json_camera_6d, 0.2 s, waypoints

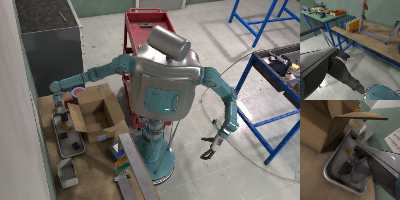R -586 115 1853, -4 66 75, 26 73 -63, 38, tips 15 19 124, 21 72 125, 4 73 125. L 320 290 1630, -63 33 70, 12 -86 50, 96, tips 15 12 123, 21 -106 124, 4 -106 125. Base. Camera 1526, 11 -67 -73
{"right": {"position": [-0.586, 0.115, 1.853], "rotation": [0.964, -0.169, 0.204, 0.262, 0.730, -0.632], "gripper": 0.038, "thumb": [0.015, 0.019, 0.124], "index": [0.021, 0.072, 0.125], "middle": [0.004, 0.073, 0.125]}, "left": {"position": [0.320, 0.290, 1.630], "rotation": [-0.769, -0.400, -0.499, 0.117, -0.855, 0.505], "gripper": 0.096, "thumb": [0.015, 0.012, 0.123], "index": [0.021, -0.106, 0.124], "middle": [0.004, -0.106, 0.125]}, "base": [0.000, 0.000, 0.000]}

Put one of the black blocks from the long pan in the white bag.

{"right": {"position": [-0.583, 0.091, 1.802], "rotation": [0.964, -0.169, 0.204, 0.262, 0.730, -0.632], "gripper": 0.024, "thumb": [0.016, 0.035, 0.121], "index": [0.020, 0.061, 0.123], "middle": [0.004, 0.068, 0.124]}, "left": {"position": [0.319, 0.290, 1.629], "rotation": [-0.769, -0.400, -0.499, 0.117, -0.855, 0.505], "gripper": 0.096, "thumb": [0.015, 0.012, 0.123], "index": [0.021, -0.106, 0.124], "middle": [0.004, -0.106, 0.125]}, "base": [0.000, 0.000, 0.000]}
